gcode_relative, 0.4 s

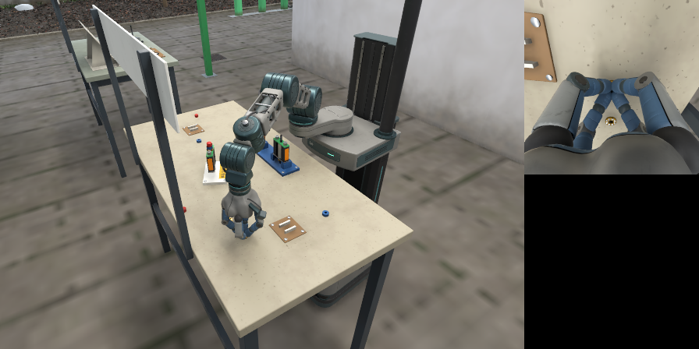R 677 220 22, 0 0 -100, 71 -70 0, 5, tips 0 -12 155, 13 0 155, 0 12 155, -12 0 155. Base. Camera 1042 829 732, -48 -66 -58, -80 60 -2

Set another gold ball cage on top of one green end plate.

G91 G1 X-15.6 Y-10.6 Z27.4 A0.0 B0.0 C2.0 S0.0
M100 (thumb) 0.0 3.1 -1.9
M100 (index) -3.1 0.0 -2.0
M100 (middle) 0.0 -4.0 -2.0
M100 (ring) 3.0 0.0 -2.0
